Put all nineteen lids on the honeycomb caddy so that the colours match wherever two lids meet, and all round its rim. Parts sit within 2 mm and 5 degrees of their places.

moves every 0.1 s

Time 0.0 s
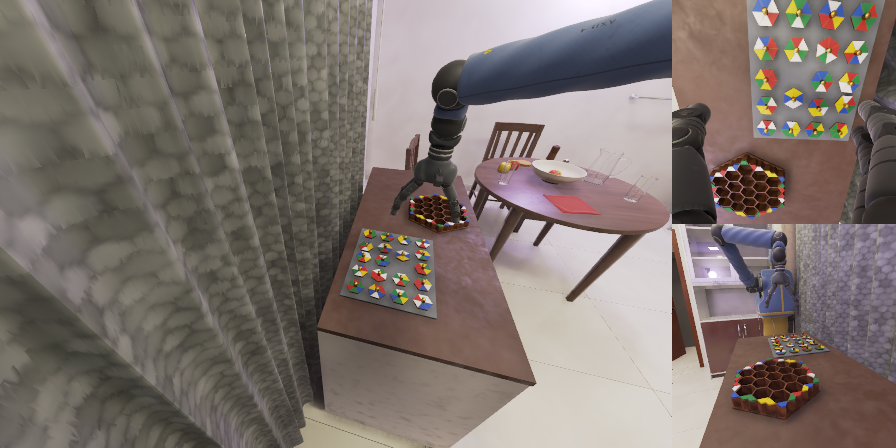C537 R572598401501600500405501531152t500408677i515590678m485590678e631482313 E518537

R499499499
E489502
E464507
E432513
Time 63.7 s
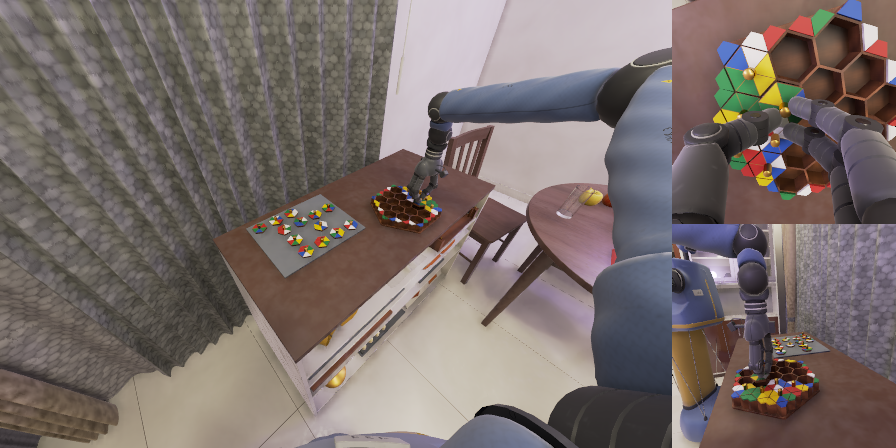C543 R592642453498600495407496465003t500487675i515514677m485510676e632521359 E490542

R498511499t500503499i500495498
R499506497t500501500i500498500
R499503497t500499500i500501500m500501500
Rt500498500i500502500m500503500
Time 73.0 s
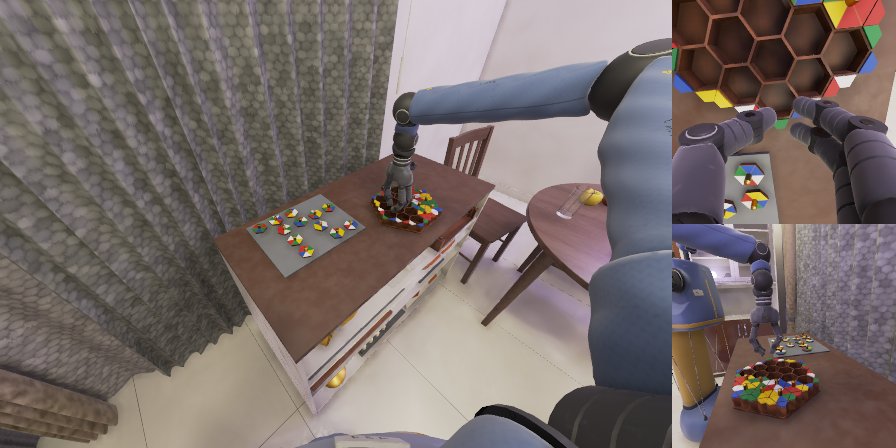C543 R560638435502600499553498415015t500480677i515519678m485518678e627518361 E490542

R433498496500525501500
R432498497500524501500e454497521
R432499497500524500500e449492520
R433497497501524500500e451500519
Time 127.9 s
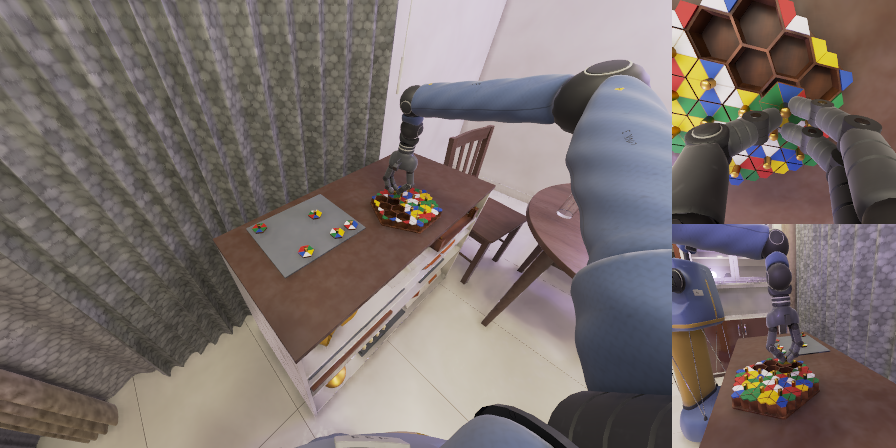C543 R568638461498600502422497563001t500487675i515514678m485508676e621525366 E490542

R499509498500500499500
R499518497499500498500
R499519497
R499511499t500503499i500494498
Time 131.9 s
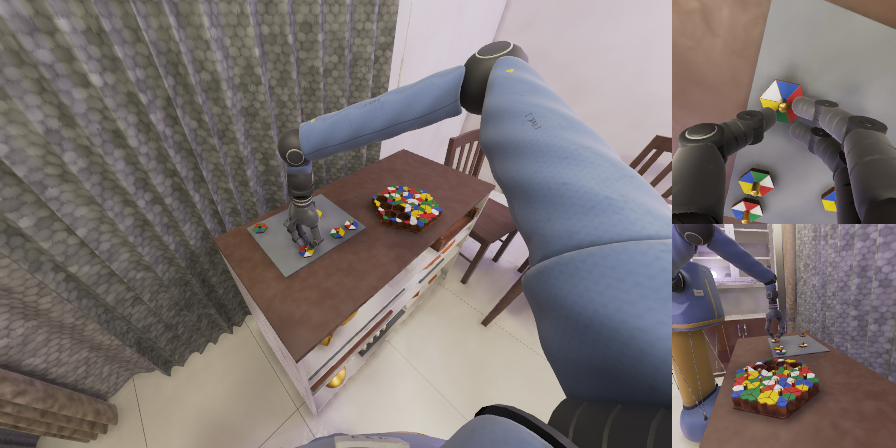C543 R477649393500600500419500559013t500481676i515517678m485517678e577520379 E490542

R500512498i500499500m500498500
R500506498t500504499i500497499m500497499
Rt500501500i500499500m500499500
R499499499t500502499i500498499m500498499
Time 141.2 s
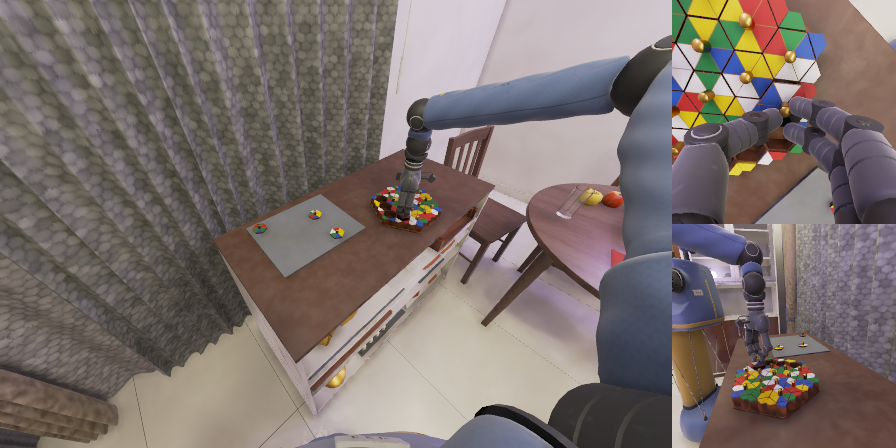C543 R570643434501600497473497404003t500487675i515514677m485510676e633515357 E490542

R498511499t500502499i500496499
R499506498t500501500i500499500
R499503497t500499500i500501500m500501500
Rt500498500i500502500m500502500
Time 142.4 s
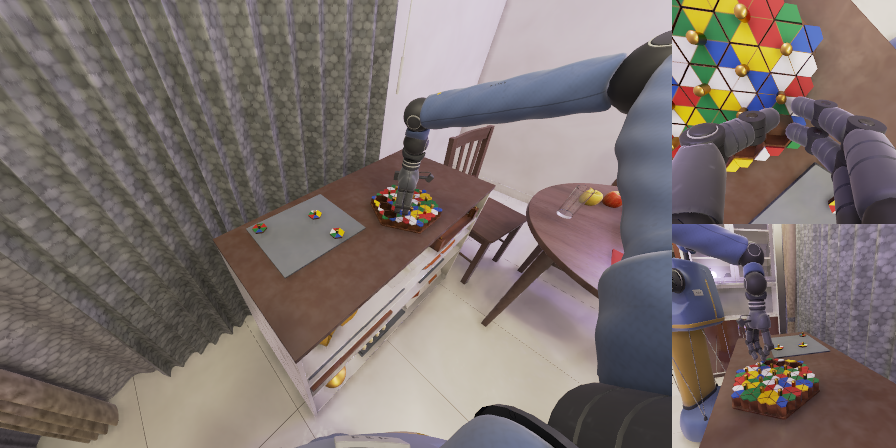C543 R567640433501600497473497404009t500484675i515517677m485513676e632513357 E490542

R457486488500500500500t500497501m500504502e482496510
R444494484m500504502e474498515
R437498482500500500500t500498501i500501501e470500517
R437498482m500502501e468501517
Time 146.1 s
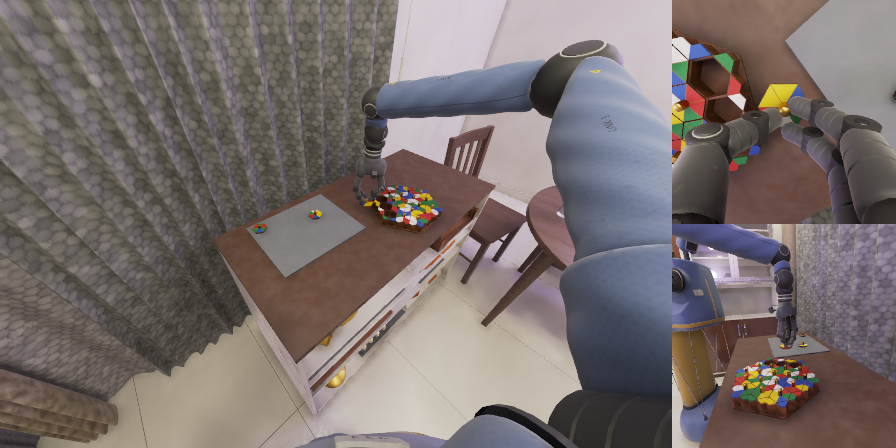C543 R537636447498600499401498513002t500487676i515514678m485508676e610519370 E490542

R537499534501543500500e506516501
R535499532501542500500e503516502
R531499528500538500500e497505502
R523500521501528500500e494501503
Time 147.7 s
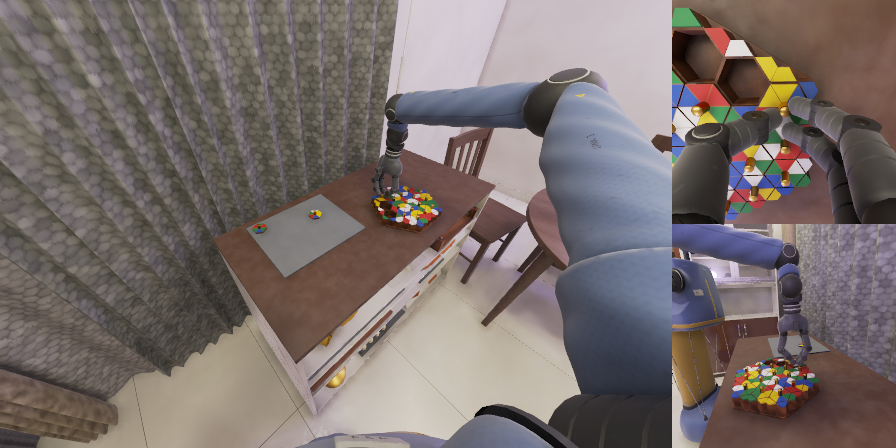C543 R556645464496600501440497580002t500487676i515514678m485508676e612529371 E490542

R497503498t500499500i500501500m500501500
Rt500498500i500502500m500503500
Rt500496500i500504500m500504500
Ri500504500m500504500
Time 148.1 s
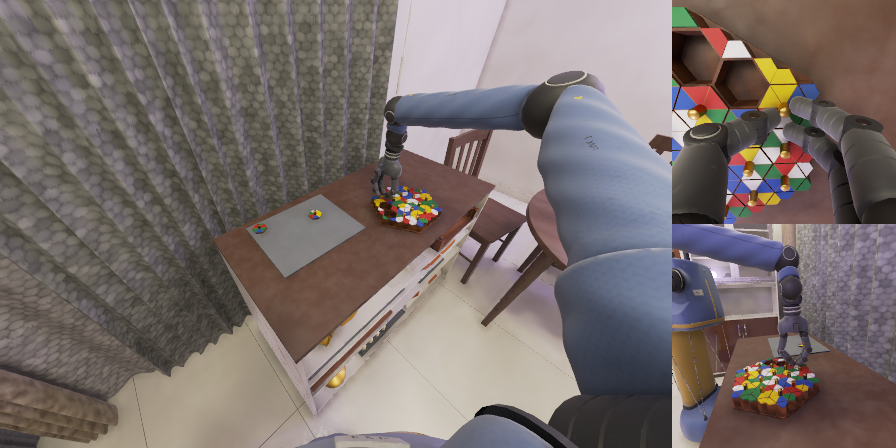C543 R556646464496600501440497580006t500485676i515516678m485510676e611530371 E490542

Rt500497500
R499497498t500497500i500501500
R500489498
R499479498m500502501e496490500
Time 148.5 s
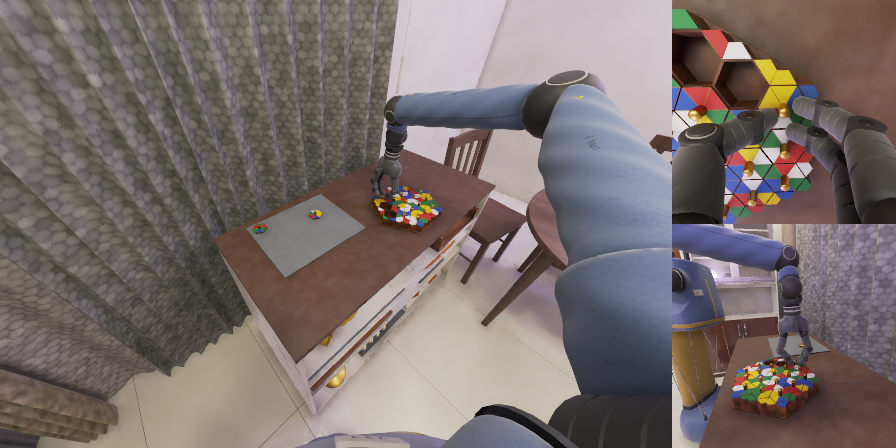C543 R556646464496600501440497580011t500482676i515518678m485513676e612529371 E490542

R490476496t500499501m500504501
R477480493m500505502
R461488489500500499500
R449493485
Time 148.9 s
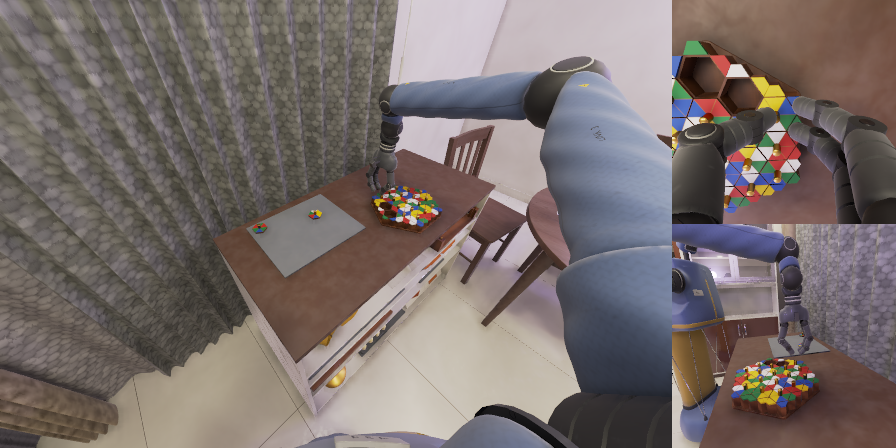C543 R547637462496600501440496580015t500480676i515518678m485517678e609524371 E490542

R442498483e470501511
R442498483499500499500m500501500e466500511
R442498482e464500511
R442498482500500499500e461496510
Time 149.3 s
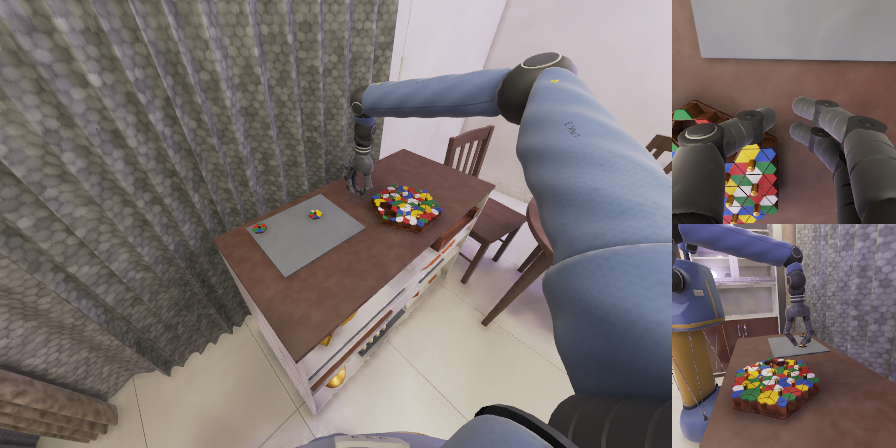C543 R523637455498600501440498580015t500480677i515518678m485518678e596523375 E490542

R443498483500500499500e459491508
R442498483e457495508
R442500483e458501508
R444502483499500499500
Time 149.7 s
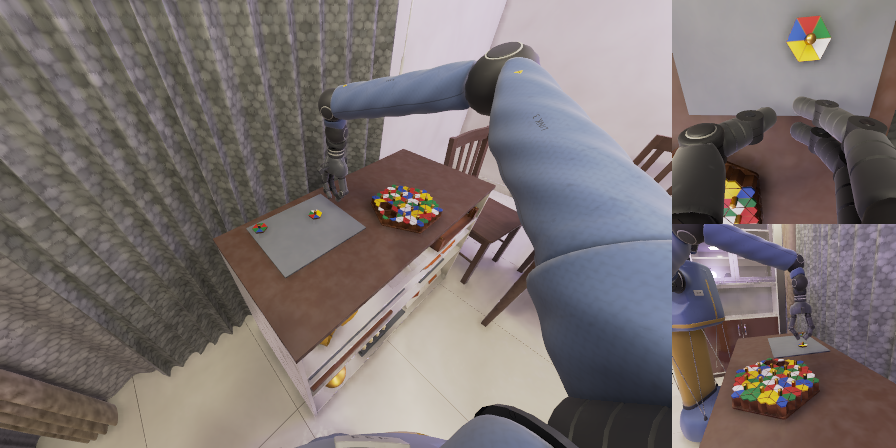C543 R499637449499600501440499580015t500480677i515518678m485518678e580520378 E490542

R452507486
R462514488
R478516493
R490514496500500500500
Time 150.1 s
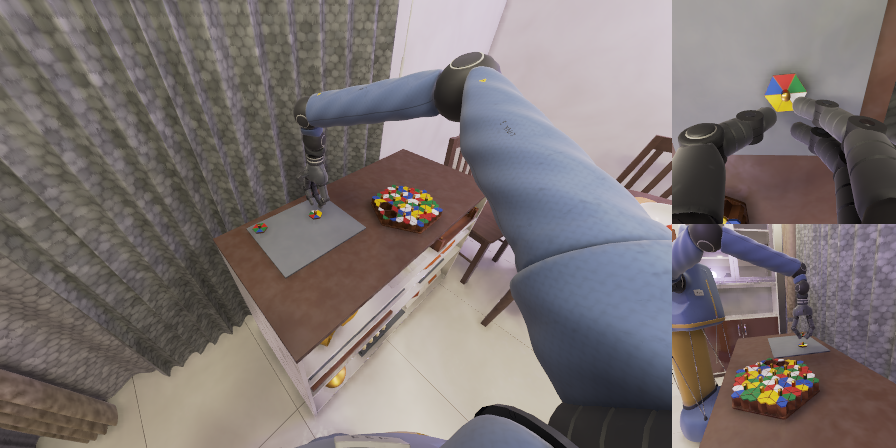C543 R484643444500600500440500580015t500480677i515518678m485518678e568524380 E490542

R497507498
hold
hold
hold
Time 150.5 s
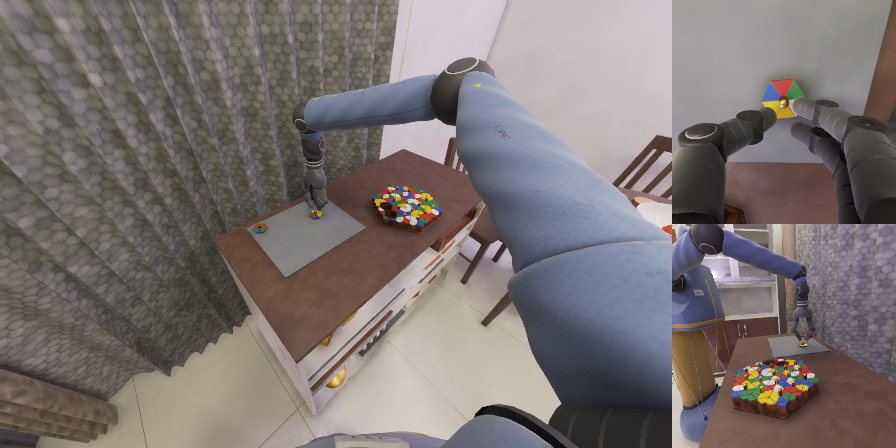C543 R483645444500600500440500580015t500480677i515518678m485518678e566526381 E490542

R499499499
hold
R500499499
R501499499
hold
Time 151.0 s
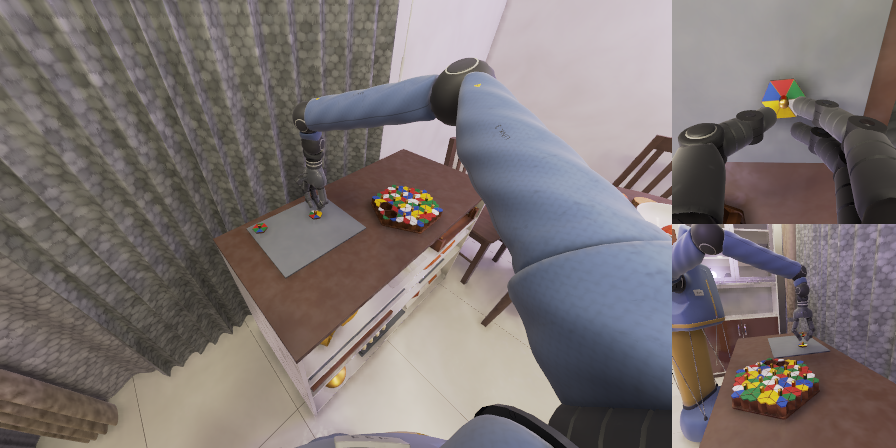C543 R483645444500600500440500580015t500480677i515518678m485518678e567526381 E490542

hold
hold
R499506499t500502500i500498500m500499500
R499513498t500505499i500496499m500497499
R499515498t500501500i500499500m500499500e494510502
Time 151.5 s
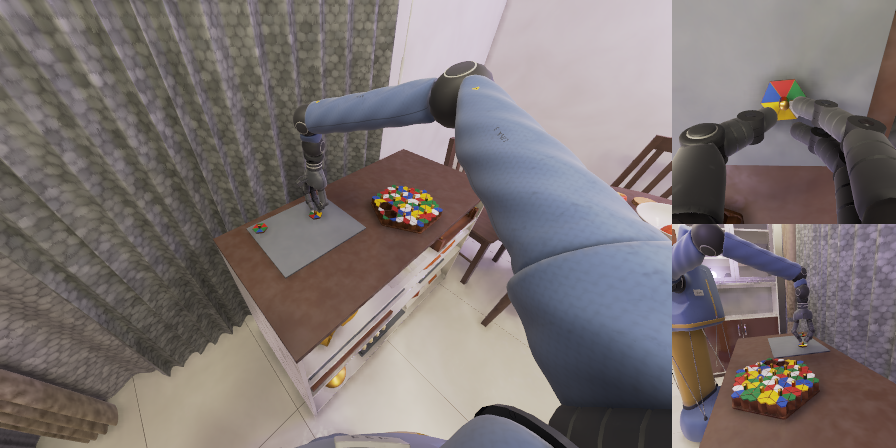C543 R483648444500600500440500580013t500482676i515517678m485518678e566528381 E490542

R499512499t500503499i500497499m500497499
R499506499t500502500i500497500m500498500
Rt500503500i500496500m500496500
Rt500499500i500501500m500501500
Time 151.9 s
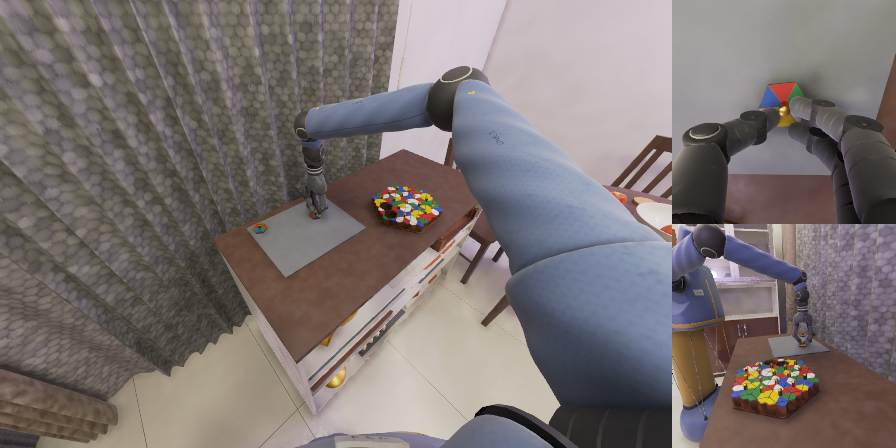C543 R483652444500600500440500580008t500485676i515515678m485515678e566529381 E490542

Rt500501499i500499499m500500499
Rt500504498i500497498m500498499
R500497499t500506498i500495498m500496499
R500488499
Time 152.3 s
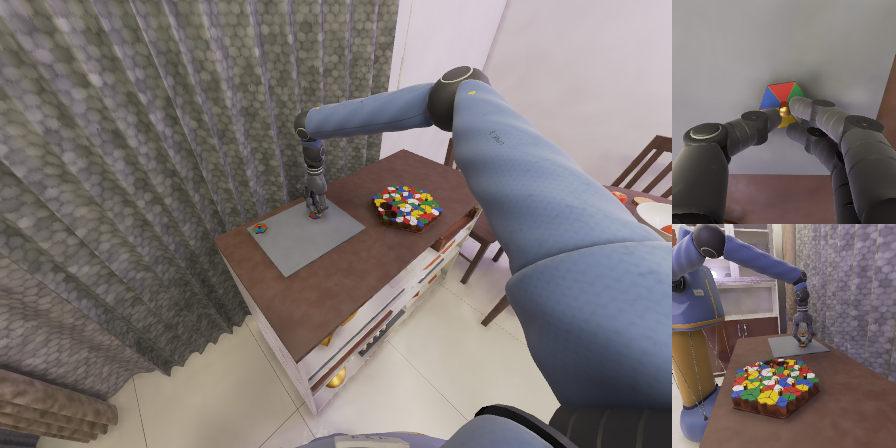C543 R483652444500600500440500580005t500486675i515514677m485513677e566529381 E490542

R502478499500498500500i500495498
R509468499501490500500i500494499m500498500
R519464500501480500500e514474494
R534470502500471500500t500504499e523473492
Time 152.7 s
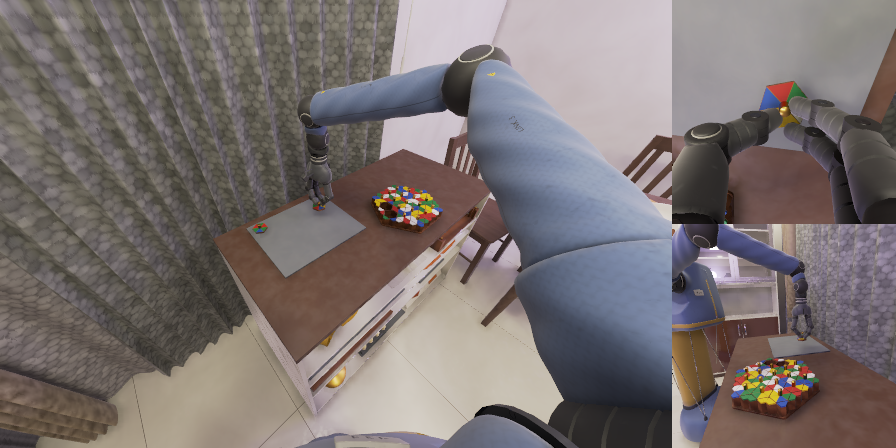C543 R487640444500600501429499570003t500487675i515514678m485511676e571521379 E490542

R544481503500465500500i500493498e528479492
R551492504500462501500t500505499m500499500e534483491
R552497504500461501500
R552498504500461500500t500506498m500499499
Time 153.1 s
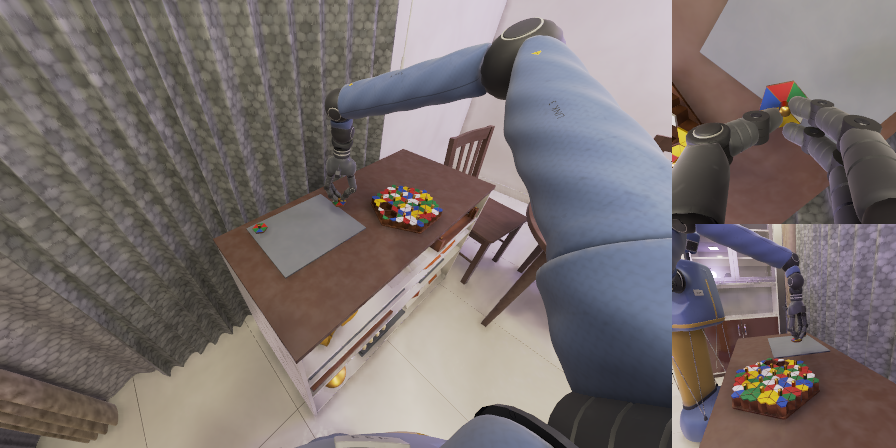C543 R510636447498600500401498517002t500487676i515514678m485510676e585512375 E490542

R552498504500461500500i500492497m500498500
R552498504500461500500e525488490
R552499504500461500500e522486489
R552498504500461500500e519488490
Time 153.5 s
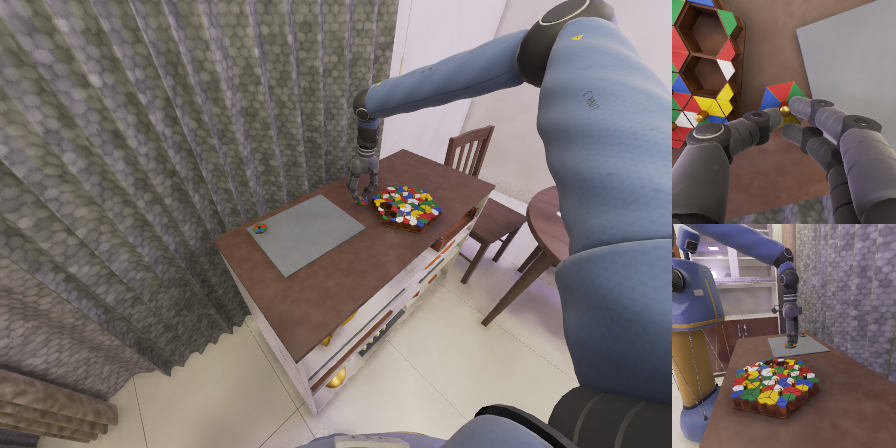C543 R529636448498600499405498468001t500487676i515514678m485508676e597506370 E490542

R551498504500462500500
R548498504500463500500e521503494
R542498504500466500500e526515496
R532501502500476500500e523522499
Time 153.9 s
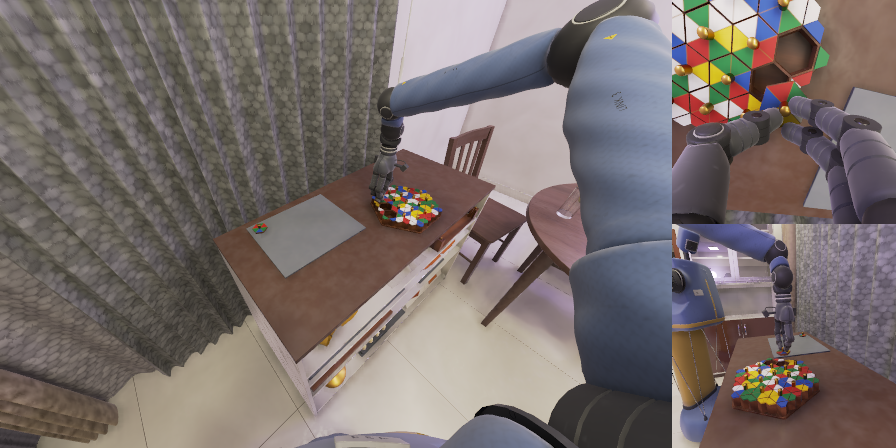C543 R552636451498600497438497422001t500487676i515514678m485508676e607505367 E490542

R522504501500486499500e515521501
R510505500500493499500e507519503
R501505499e502516504
R499503499
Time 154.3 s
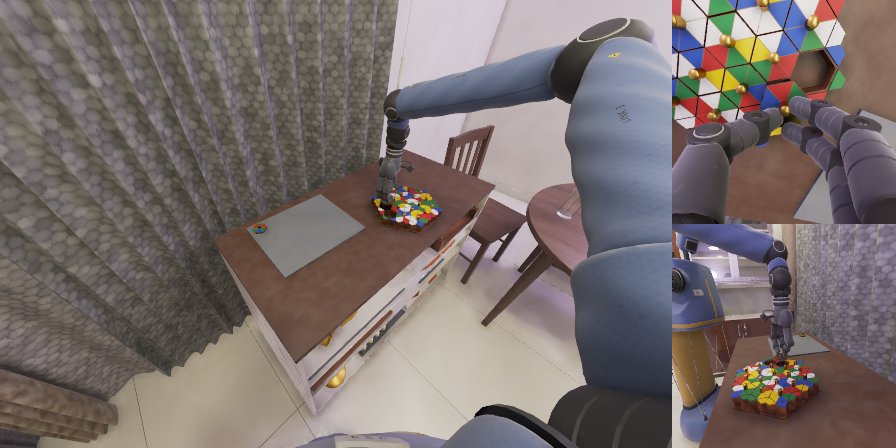C543 R556638451499600497446497416001t500487676i515514678m485508676e613512366 E490542

hold
hold
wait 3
R499497499
hold
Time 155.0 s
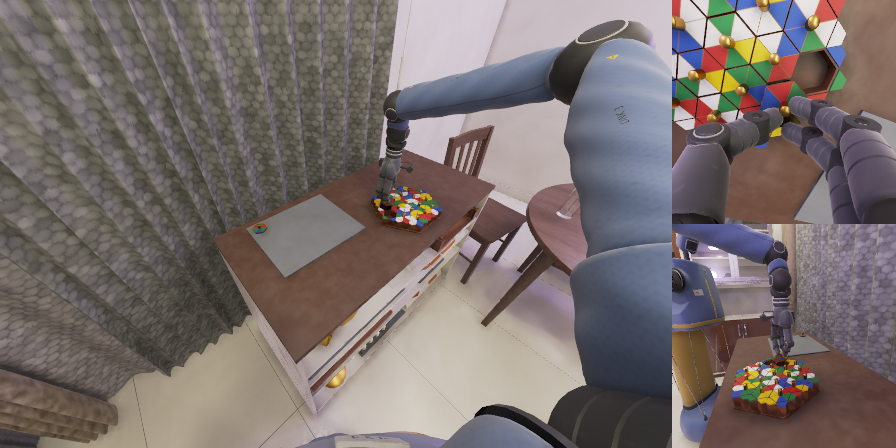C543 R556639451499600497445497416001t500487676i515514678m485508676e613512367 E490542

hold
R499498498
hold
R499500499
R498508500e499517505
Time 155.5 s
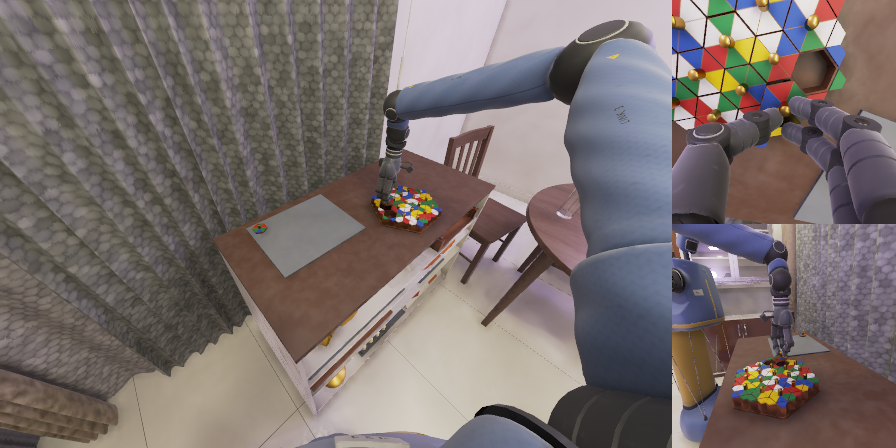C543 R556639451499600497445497416001t500487676i515514678m485508676e613512367 E490542

R498516501500501500500e500526507
R498517501e500524506
R499511500t500504499i500493498
R498506498t500501500i500498500
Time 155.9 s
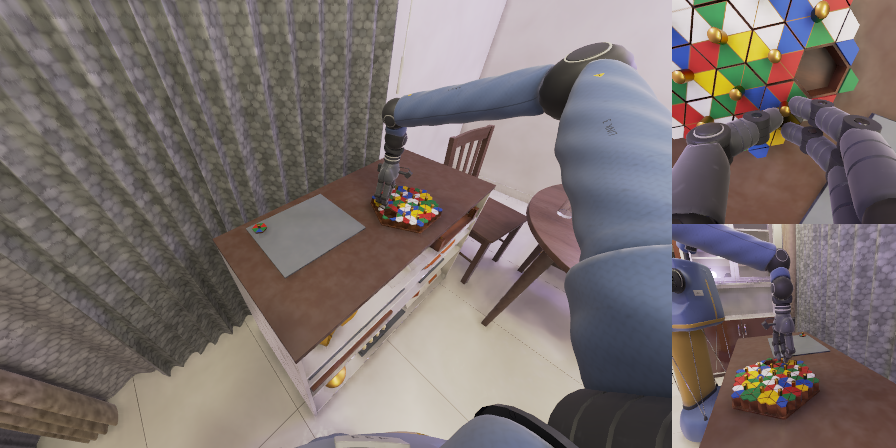C543 R555645452499600496445496417001t500487676i515514678m485508676e613519368 E490542

R498503497t500499500i500501500m500501500
Rt500498500i500502500m500503500
Rt500497499i500504499m500504500
Rt500496500i500505500m500505500
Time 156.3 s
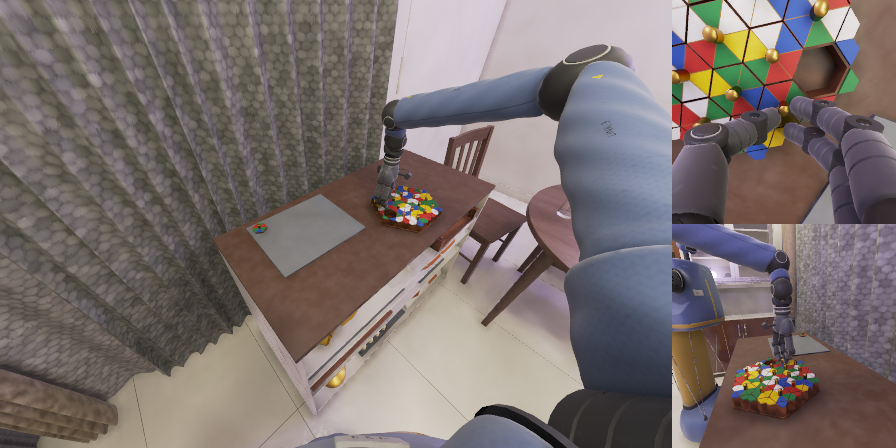C543 R555646451499600497445497417006t500485676i515516678m485511676e613520368 E490542

Rt500496500i500503500
R499497499
R500489499t500496501
R498480499m500502501
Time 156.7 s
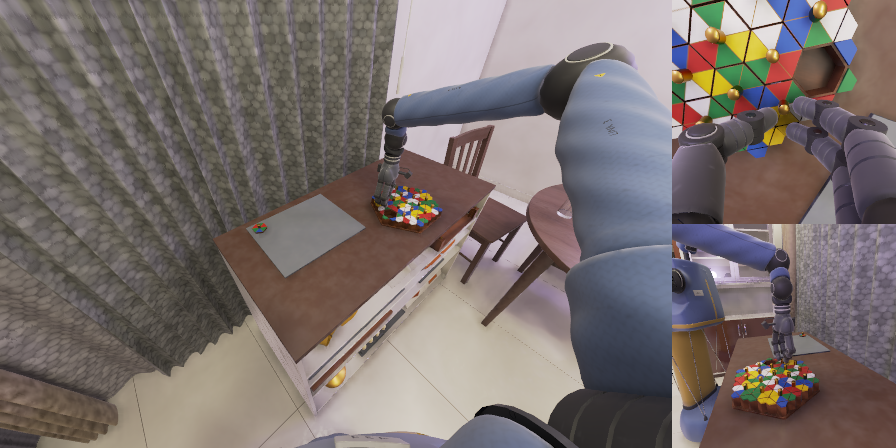C543 R555644451499600497445497417012t500481676i515519678m485513676e613519368 E490542

R488476497t500499500m500503501
R475479493m500504501
R458487489m500504501
R445493487t500500501e470497511
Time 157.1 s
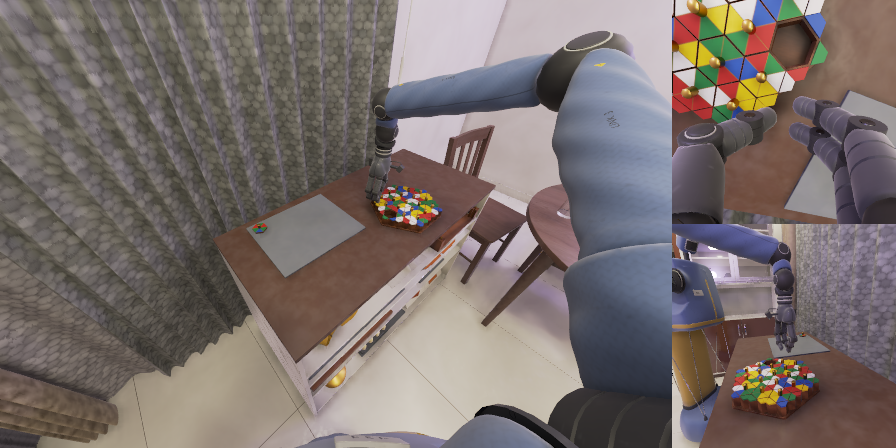C543 R545637449499600497445497417015t500481676i515519678m485517677e610516369 E490542

R439498486
R438497485
R439499484501500500500
R439499485e462503511
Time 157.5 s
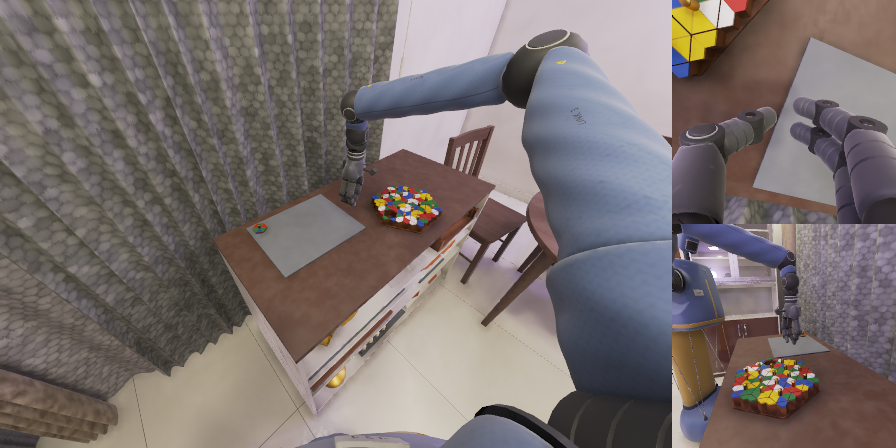C543 R517637443500600498444498417015t500480677i515519678m485518678e596515373 E490542

R439499485
R438497485
R438498485500500500500
R439499485e454505508
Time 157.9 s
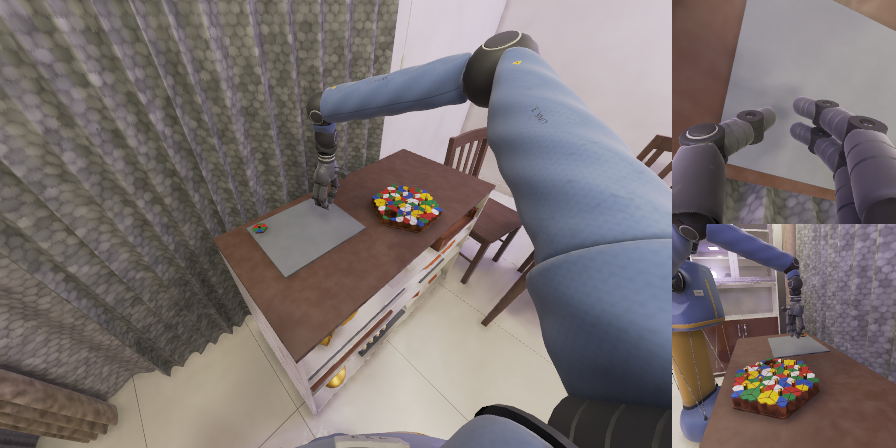C543 R491637437500600498445498417015t500480677i515519678m485518678e579516377 E490542

R439499485501500500500e453504506
R439499485e451506505
R438499485e450508503
R438498485e449507501
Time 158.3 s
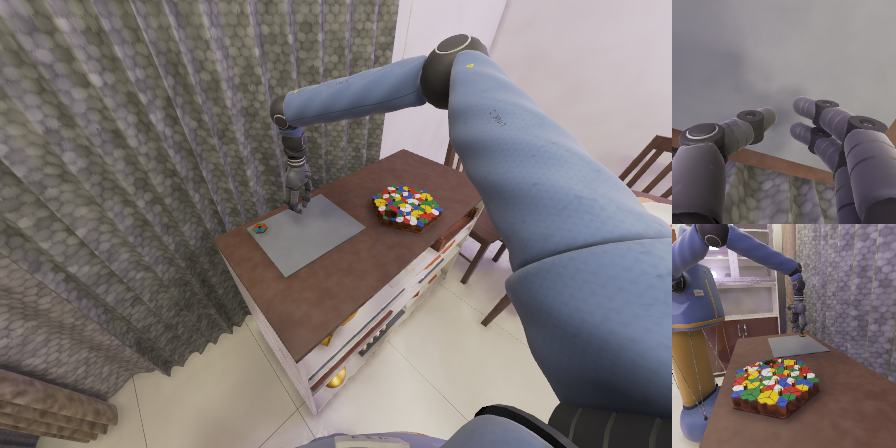C543 R466637431500600498444499417015t500480677i515519678m485518678e559517379 E490542

R439498485
R439499485501500500500
R439500485
R440501485
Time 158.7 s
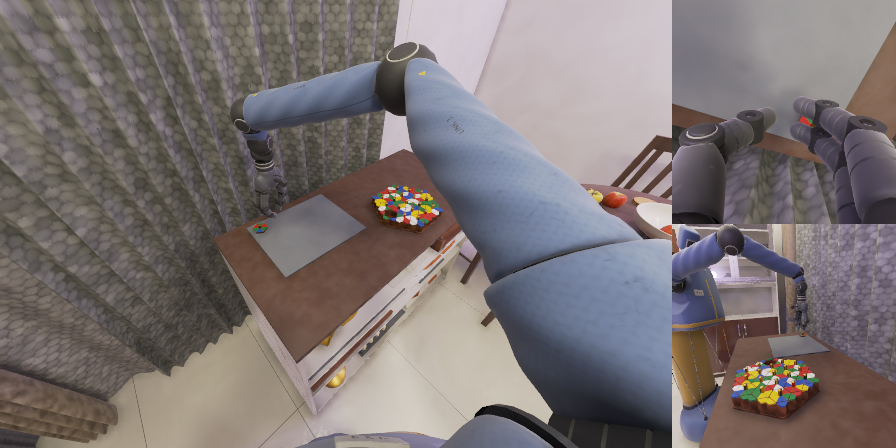C543 R441637425500600499444499417015t500480677i515519678m485518678e537520378 E490542

R448507488e451512492
R460514490
R476516494501500500500
R489515496
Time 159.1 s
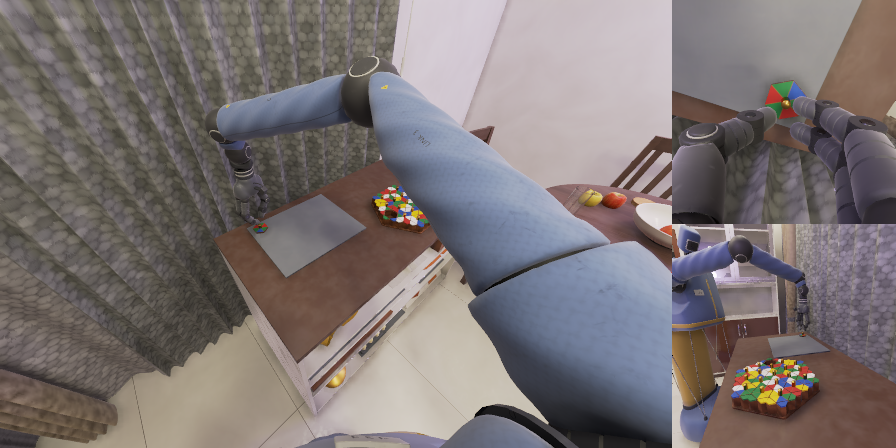C543 R427643422501600499444500417015t500481677i515519678m485518678e521525375 E490542

R497508498
hold
hold
hold
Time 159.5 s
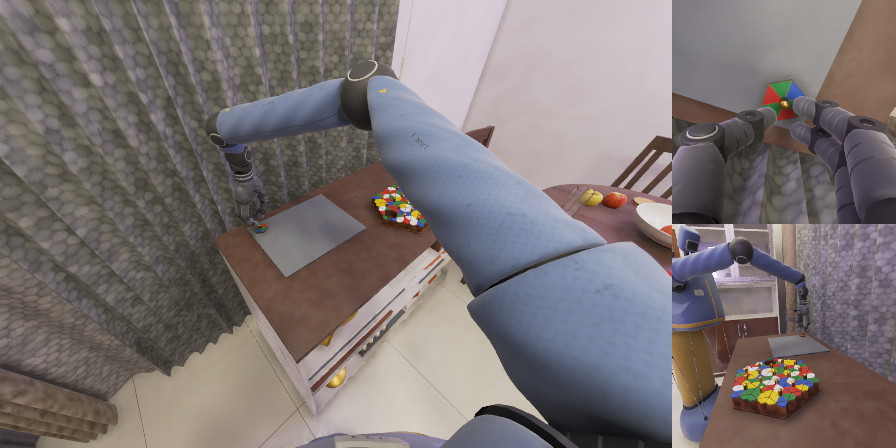C543 R426645422500600500444500417015t500481677i515519678m485518678e520526375 E490542

R499499499
hold
R500500500
hold
R500499499
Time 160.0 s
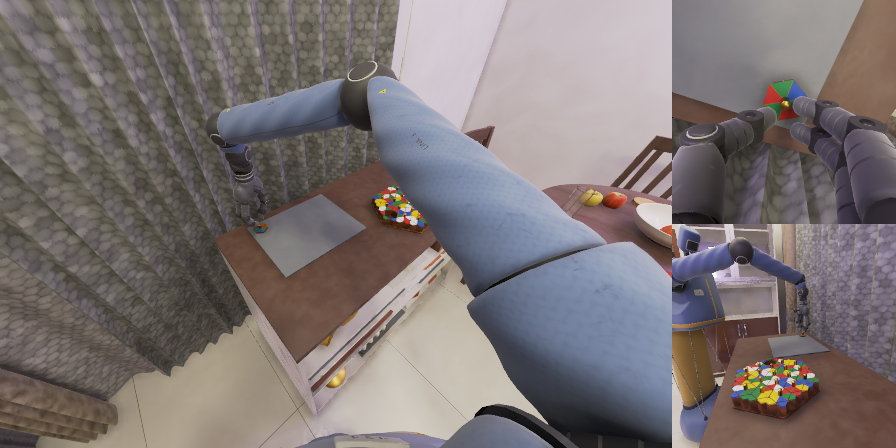C543 R426645422500600500444500417015t500481677i515519678m485518678e520527375 E490542

hold
hold
R498506499t500503499i500498499m500499500
R497512499t500506498i500496499m500497499
R498515499t500501500i500499500m500501500
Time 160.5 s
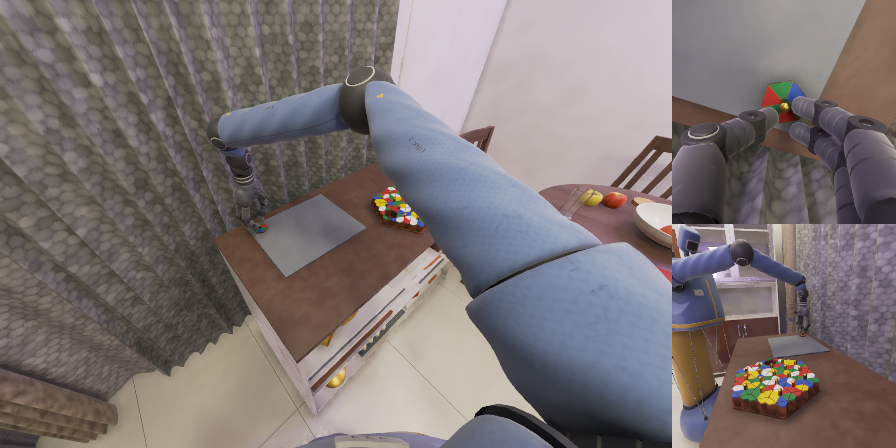C543 R426649423500600500444500417010t500484676i515517678m485517677e519528375 E490542

R499512499t500502499i500498499m500498499
R499507498t500501501i500498501m500498501
Rt500503501i500496501m500496501
Rt500502501i500496501
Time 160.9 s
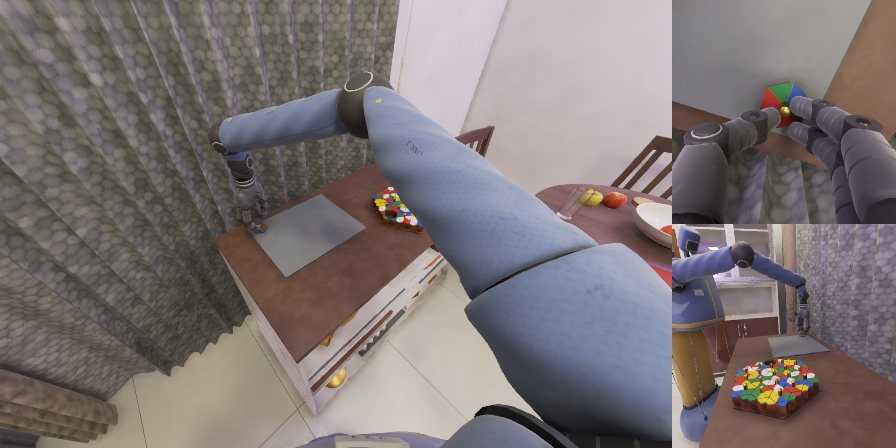C543 R425651422500600500444500417008t500485676i515515678m485515678e519531375 E490542

Rt500500499i500499499m500500499
R500500499t500503498i500498498m500499499
R500498499t500506497i500496497m500497498
R500487499
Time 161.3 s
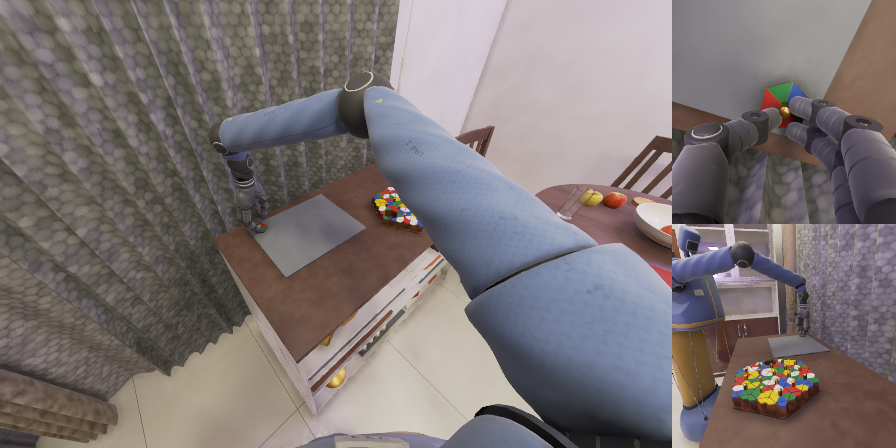C543 R426651422500600500444500417004t500487676i515514678m485513677e519531375 E490542

R503474499t500506498i500494498m500496499
R516463501
R531461503e531474503
R548472505500501500500i500493498e545479506
